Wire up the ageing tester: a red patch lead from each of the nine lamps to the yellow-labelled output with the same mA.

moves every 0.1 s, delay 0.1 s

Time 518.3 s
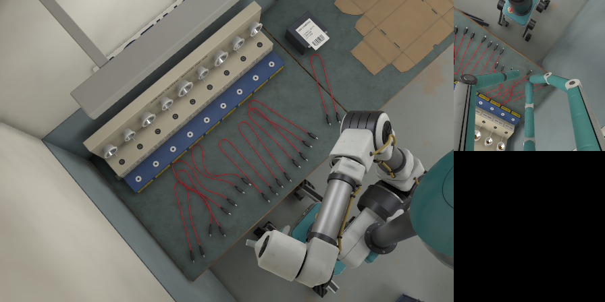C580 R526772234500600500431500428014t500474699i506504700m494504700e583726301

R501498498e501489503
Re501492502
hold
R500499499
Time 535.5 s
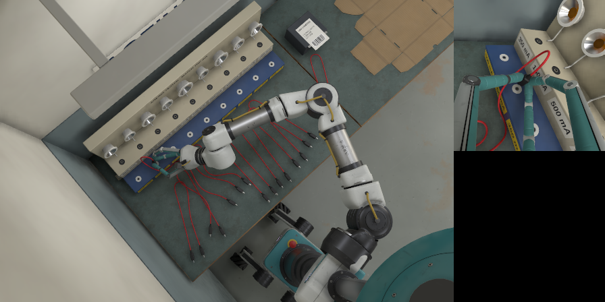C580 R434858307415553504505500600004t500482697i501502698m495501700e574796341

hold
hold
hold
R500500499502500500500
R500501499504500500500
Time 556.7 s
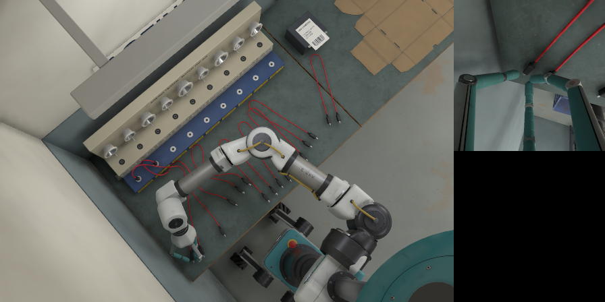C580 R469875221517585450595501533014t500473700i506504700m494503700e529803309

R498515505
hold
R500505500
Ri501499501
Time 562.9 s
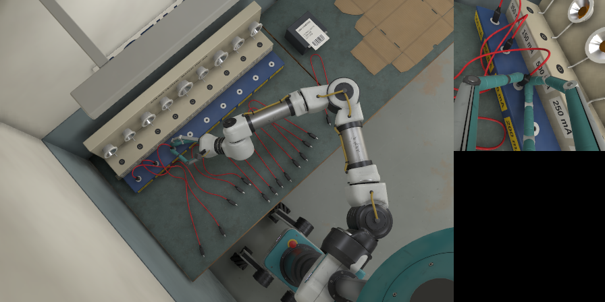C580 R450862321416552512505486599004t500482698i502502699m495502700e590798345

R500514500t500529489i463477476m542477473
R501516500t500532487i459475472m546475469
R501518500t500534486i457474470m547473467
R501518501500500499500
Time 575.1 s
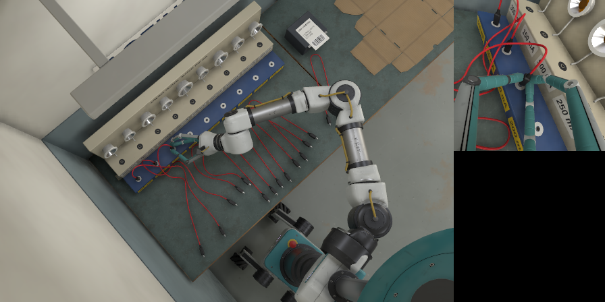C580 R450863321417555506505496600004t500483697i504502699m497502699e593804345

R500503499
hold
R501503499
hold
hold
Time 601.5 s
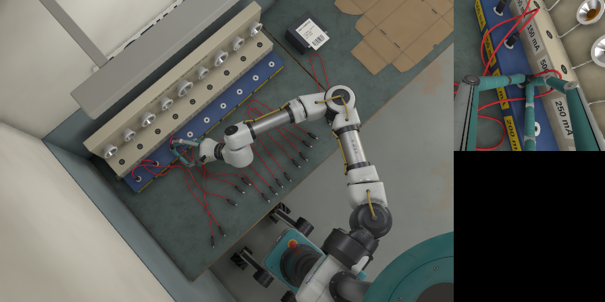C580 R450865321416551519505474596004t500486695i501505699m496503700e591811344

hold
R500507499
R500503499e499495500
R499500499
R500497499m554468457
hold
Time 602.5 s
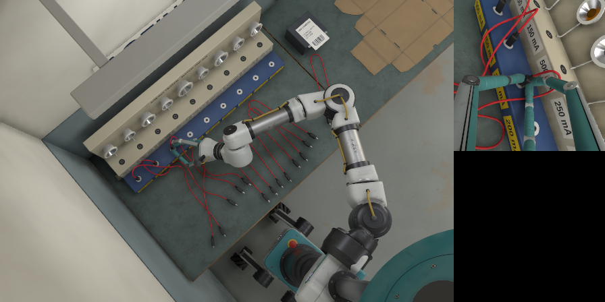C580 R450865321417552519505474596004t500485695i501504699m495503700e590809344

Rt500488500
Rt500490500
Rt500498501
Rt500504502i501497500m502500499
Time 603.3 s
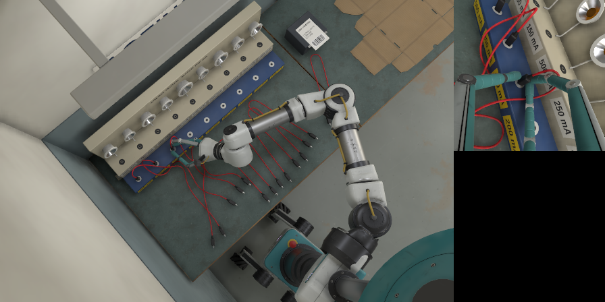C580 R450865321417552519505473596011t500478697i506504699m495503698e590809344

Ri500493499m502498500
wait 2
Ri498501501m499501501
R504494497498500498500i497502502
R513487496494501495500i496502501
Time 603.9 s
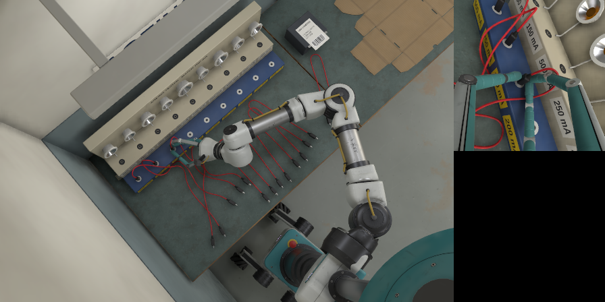C580 R450865321417552519505474596011t500478697i506504700m495504699e590809344

R523479497489502489500m500499500
R530471495484503483500i498497498m501498500
R534469492482504477500t500499501i500497498
R536472486482506473500t500497501
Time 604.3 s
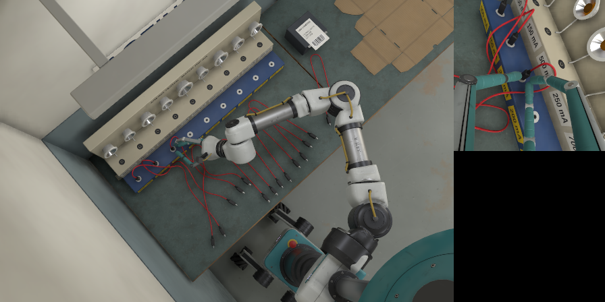C580 R458859320425564514505486599011t500478697i504504700m493503700e594800345

R538481479485508470500t500497502i501500500
R538492473489511469500t500497501
R538501469492513468500t500498501m501501499e465477492
R538507468494515467500e459479489
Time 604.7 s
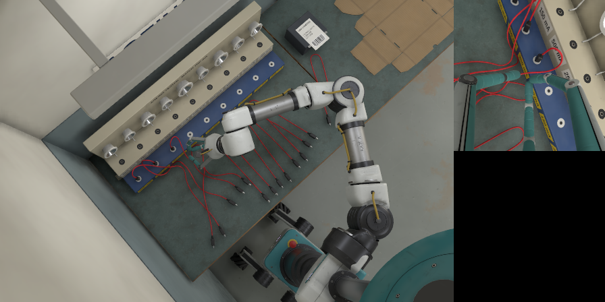C580 R472855313450586507513500599013t500474699i506503700m494503700e587791344

R538510468494515467500
R538511469493515468500
R538512470491515468500
R538513470490516469500
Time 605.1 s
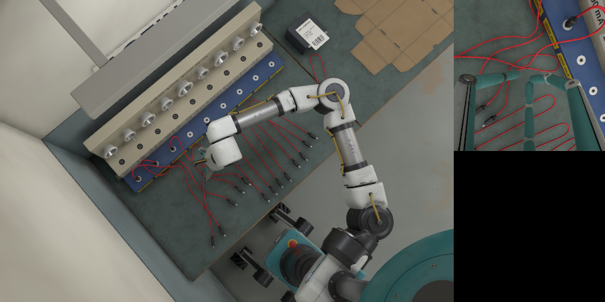C580 R486860302485599504530500595014t500473699i506503700m494503699e574787340

R537514471488515469500
R538516472487515470500
R537519473486515471500
R536524475486514473500
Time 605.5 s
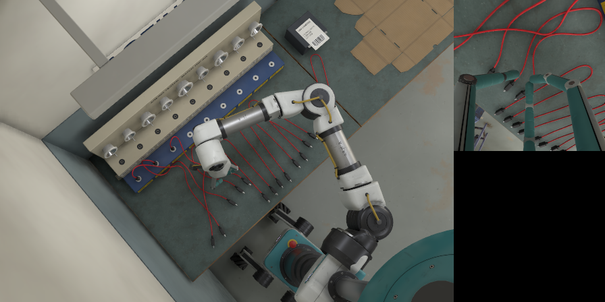C580 R501865292519598490546500589014t500473699i506503700m494504699e567792338

R532525478487512477500
R526523482489510482500e498525499
R518516488492507488500
hold
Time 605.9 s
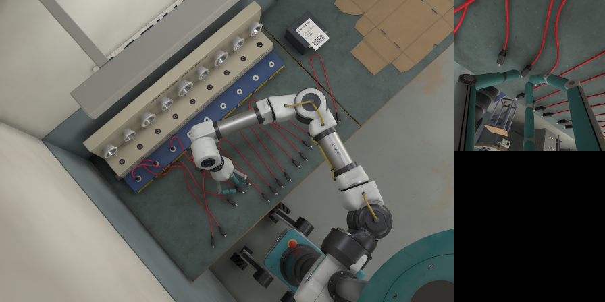C580 R512872284540587472558500582014t500473699i506503700m494504699e566801337

R504503496
hold
hold
hold
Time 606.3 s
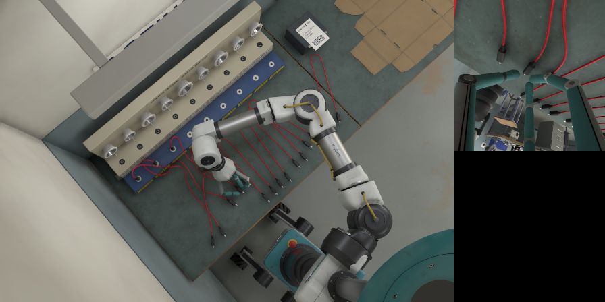C580 R514873283542585468560500580014t500473699i506503700m494504699e566802338

R498502500500498500500
R496506502500495499500
R495509503500494499500
R495511503500494499500
R497511501
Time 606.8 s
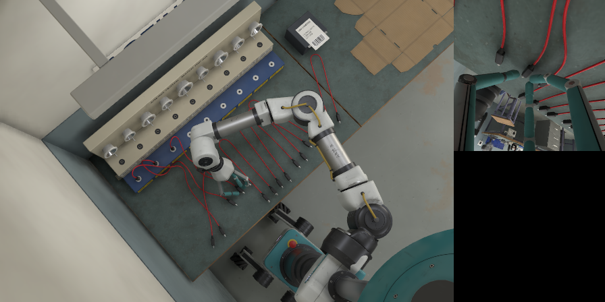C580 R513875284544585470556500583014t500473699i506503700m494504699e563803336

R498510500
R499507499
hold
Ri502500500
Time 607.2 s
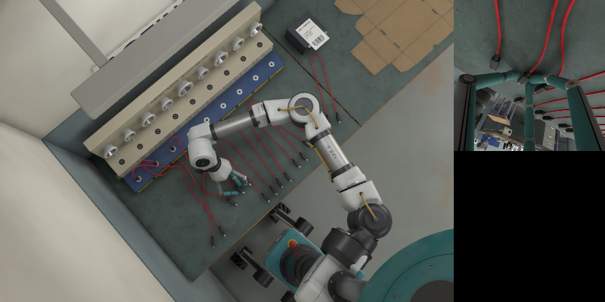C580 R512878284545584471554500584013t500473699i504503699m493504699e562804336

Ri504499501
Ri505499502
Ri507499503
Rt500505500i498498501m505498500
hold
Rt500505500
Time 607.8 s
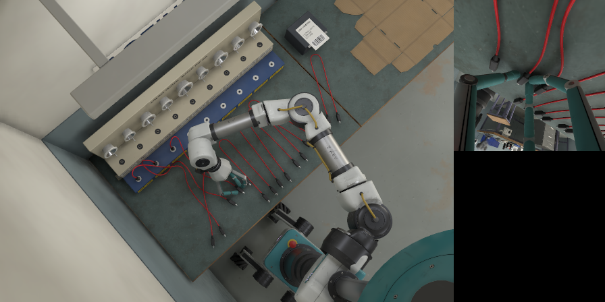C580 R512878284545584471554500584010t500477699i503503699m493503701e562804336

Rt500505500
Rt500501500
Rt500516494i481487490m524487488
R501496498501500502500t500533486i461476474m543476472
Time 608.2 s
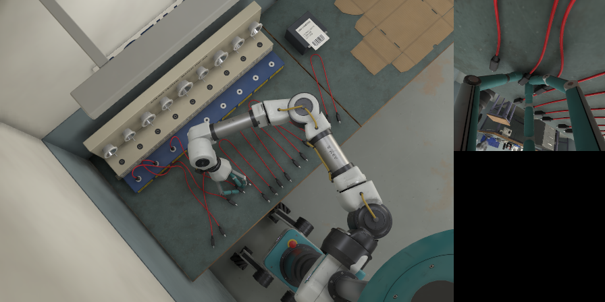C580 R512879284545584471554500584007t500480699i502502699m494502700e562804336

R502486498503500505500t500544478i448469459m556469456
R498476504506498510500t500540481i452471463m552471461
R493471512509496515500t500531487i460475472m545475470
R486471522512493520500t500527490i464476476m542477473
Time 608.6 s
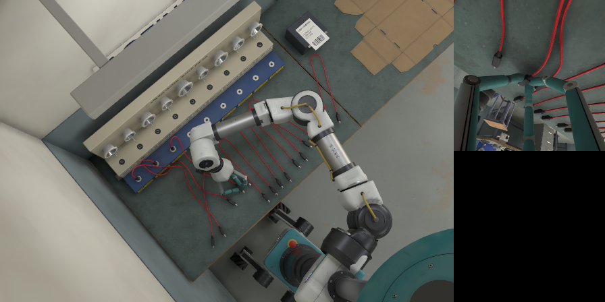C580 R511873286538590477552500585004t500484697i500503698m494502700e565799337

R481471531513491524500t500528489
R478472536514489527500
R477472539513488529500
R477474539513488530500
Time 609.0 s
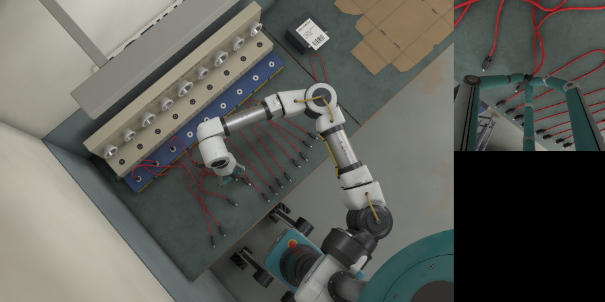C580 R503865298512599494542500591004t500483697i500503698m494502700e574791341

R477477540512488531500e550489513
R478481540511489531500
R478483541510489532500
R478486542509488532500
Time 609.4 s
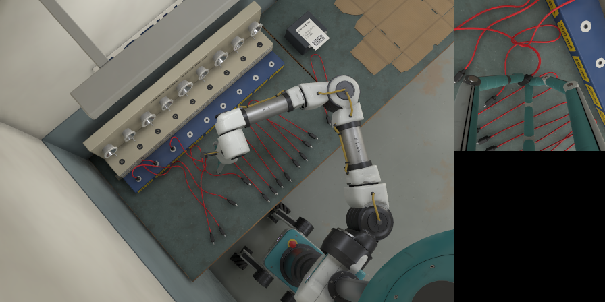C580 R493859313477597507530500595004t500483697i501503698m494502700e591788344

R477489542508488532500
R476491542507488532500
R475494541506489533500t500530488i461475473m545475470
R470500535505491532500t500534485i457472468m550473465
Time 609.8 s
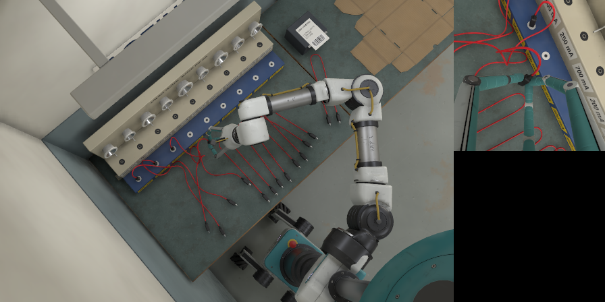C580 R483855328443582509517500599004t500483697i500503698m494502700e609795345

R464508526505495531500t500539482i452470462m554470459e524527498
R462514515504497527500t500540481i451468460m556469457e508524499
R466514506503499523500
R476511501501499516500
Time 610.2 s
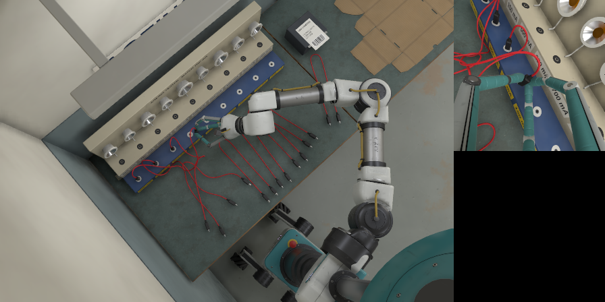C580 R470857335420560510512500599004t500484697i500503698m494502700e614803345

R487506499t500537483i454470464m553471460
R494502498t500530488i462475473m545475470
Rt500528489i464476476m543477473
hold
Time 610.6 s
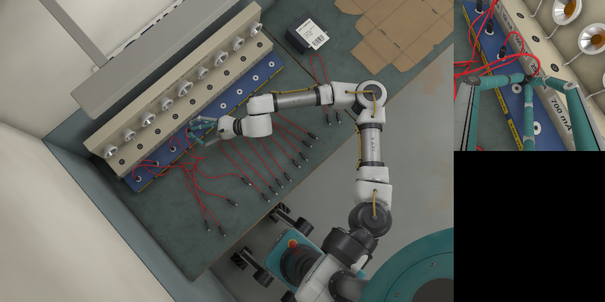C580 R466859336416553509511500599004t500483697i500503698m494502700e614805345

Rt500528489
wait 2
R500499498502500500500
R500500498504500500500
R500500497505500499500
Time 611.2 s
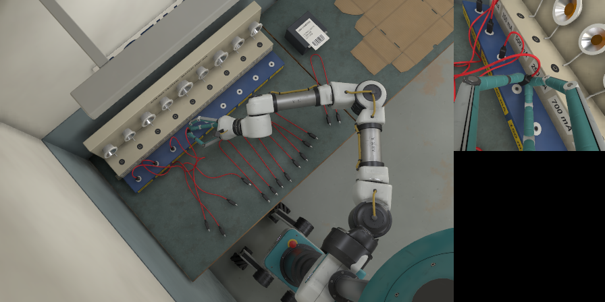C580 R466859336416553510511499599005t500483697i500503698m494502700e613806345

R500500497506500499500
R500500497506500498500
R500501497506500498500
R500501497506500498500
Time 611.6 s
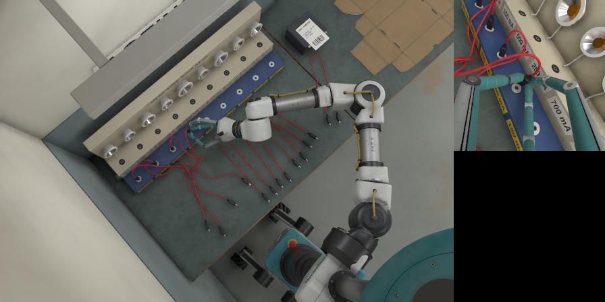C580 R466859335417554514511492599005t500483697i500503698m494502700e612806345

R500501497506501499500
R500501497506501499500
R500501497506500499500
R500501497506500498500
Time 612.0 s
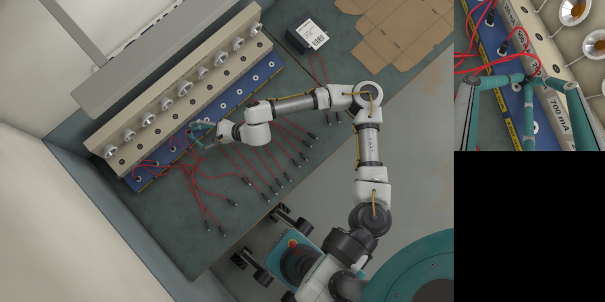C580 R466860335418554518511485598005t500483697i500503698m494502700e611806345

R500501497505500498500
R500502497504500499500
R500503498
R500505499
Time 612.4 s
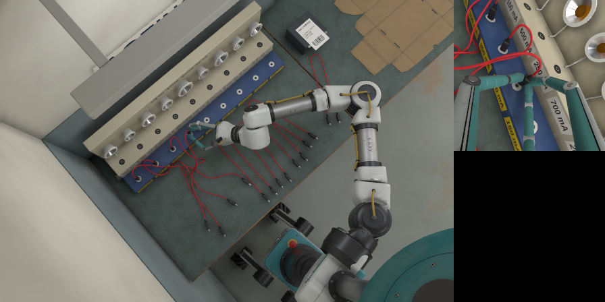C580 R466861335419555520511481597005t500483697i500503698m494502700e610807345

R500505499
R500506499
R501506499
R501508499t500530488i461475473m545475470
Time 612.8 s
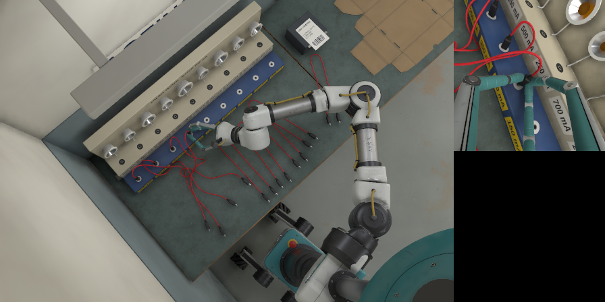C580 R466863335418554520511480597004t500484697i500503698m494502700e609807345

R501510500t500534485i457472468m550472465
Rt500538482i453469463m554470459
Rt500540481i451468460m556469456
hold
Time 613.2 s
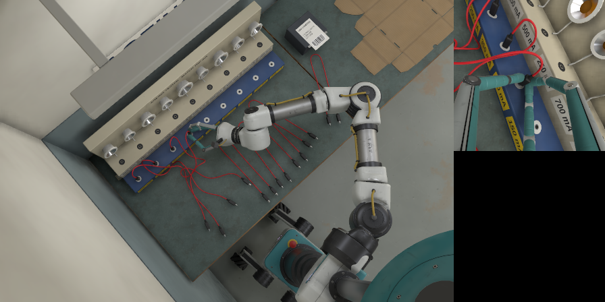C580 R466864335418554520511480597004t500485696i500504698m495503700e610808345

hold
R499507499501501498500
R499508498502501497500
R499510498503500497500
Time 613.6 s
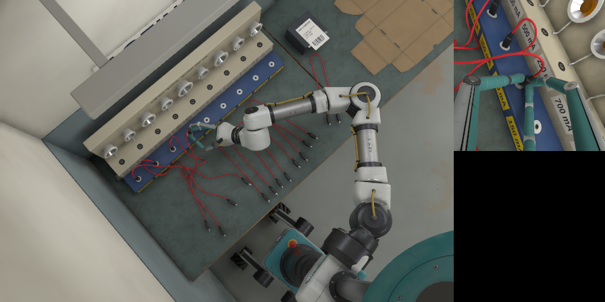C580 R466864335418554521511479597004t500485696i500505698m495503700e609808345

R500512499502500497500t500538482
R500514499
R500513500
hold
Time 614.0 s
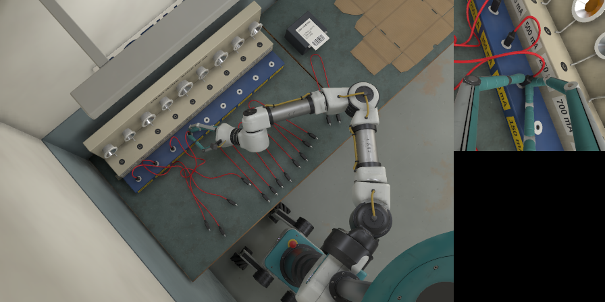C580 R466865335419554522511477597004t500486696i500505698m495503700e608809345

hold
R500507500
R500503500
R500499499499500499500
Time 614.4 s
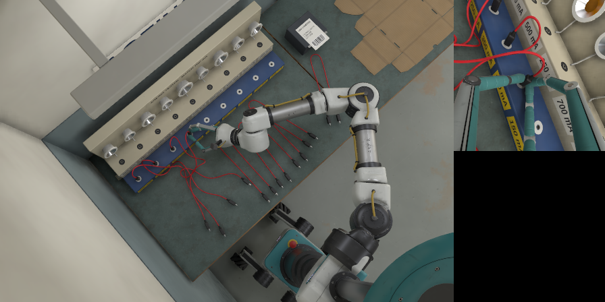C580 R466865335419555522511478597004t500485696i500505698m495503700e608809345

R500497499
R500497498
R500497498
Rm556468456
